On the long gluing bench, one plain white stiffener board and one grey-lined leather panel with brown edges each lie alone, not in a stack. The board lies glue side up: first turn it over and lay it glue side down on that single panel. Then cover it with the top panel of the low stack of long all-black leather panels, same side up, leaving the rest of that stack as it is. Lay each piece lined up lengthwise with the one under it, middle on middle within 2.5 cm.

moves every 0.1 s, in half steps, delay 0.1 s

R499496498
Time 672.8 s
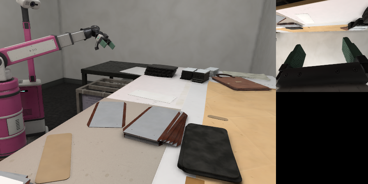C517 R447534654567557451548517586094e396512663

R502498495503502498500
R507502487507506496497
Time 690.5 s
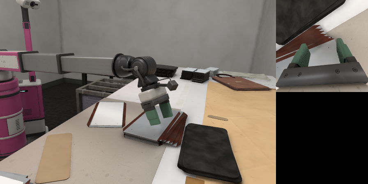C517 R529574412539589475441503419068e488532437

R584500428502466495500
R582500429501468493500
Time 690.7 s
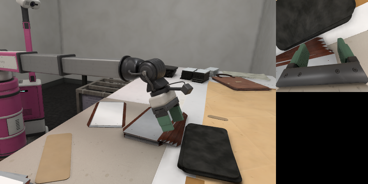C517 R538575405543588481452505413072e495532428

R578502431499470494500
R571508435500474496503
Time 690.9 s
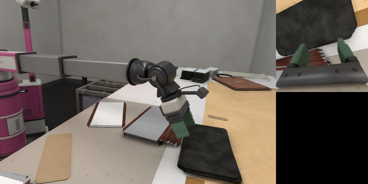C517 R546575398547587485462505408072e502533418

R565518443501480497500
R554526454501486497500
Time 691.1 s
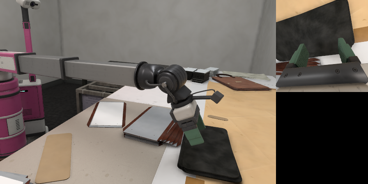C517 R553577392549587489469506405075e508535411

R541532463501492497500
R528530473
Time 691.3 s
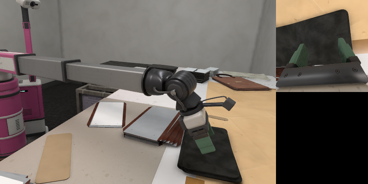C517 R558581388550586491472506404075e513538406

R517522481
R510514490
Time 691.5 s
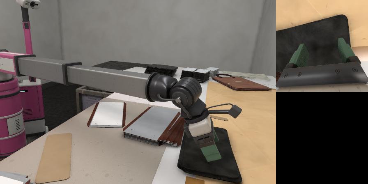C517 R560584386550586492472507404075e515541404

R503506494
R501500497
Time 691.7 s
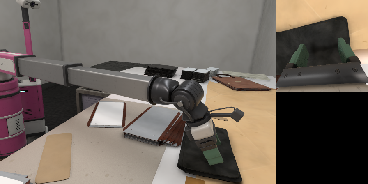C517 R561585385550586492472507404075e516542403

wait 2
R498498501
R497502504
